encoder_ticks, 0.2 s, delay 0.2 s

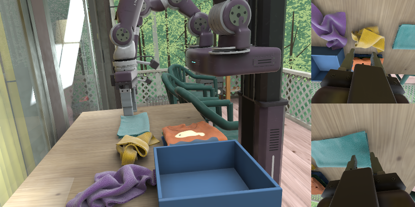R joints 6 39 46 84 44 17 -49, 403 -183 46, 0 20 -98, 0 -98 -20, 42. L joints 10 19 39 99 0 24 -20, 398 245 170, -1 0 -100, -17 -99 0, 51. Torso joints 800. Base. Camera 358 971 373, -5 -96 -26, -99 8 -8
2122,2494,2575,3002,2549,2238,1485,42,2157,2265,2492,3170,2050,2319,1826,51,800,0,0,2048

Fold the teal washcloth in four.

2124,2520,2594,2964,2570,2234,1462,42,2157,2266,2492,3170,2050,2320,1826,51,800,0,0,2048
